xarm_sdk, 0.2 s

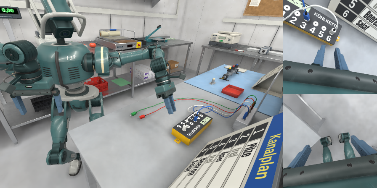R 416 8 144, 0 0 -100, 0 -100 0, 110. L 423 521 105, 47 26 -84, 69 -71 17, 26. Base. Camera 889 270 465, -85 19 -49, 19 98 6
right.set_servo_cartesian([416.5, 8.3, 143.6, -180.0, 0.0, 0.0])
right.set_gripper_position(850)
left.set_servo_cartesian([422.5, 521.0, 105.4, 168.8, -31.1, 50.0])
left.set_gripper_position(199)
base.move(0.0, 0.0, 0.0)

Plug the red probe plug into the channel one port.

right.set_servo_cartesian([416.5, 8.2, 143.7, -180.0, 0.0, 0.0])
left.set_servo_cartesian([414.4, 512.7, 106.0, 165.4, -23.2, 57.0])
base.move(-0.1, 0.1, 0.0)
